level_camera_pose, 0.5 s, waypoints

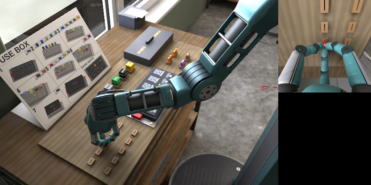R -124 712 483, 0 100 0, 50 0 -87, 3, tips 0 -11 152, 9 5 152, -7 4 151. Base. Camera 756, -1 71 70, 100 1 0
R469678371500600500550500413003t500500500i500500500m500500500 B500500500

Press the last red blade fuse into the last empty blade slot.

R487670384500600500550500413000t500504498i494497497m505497497
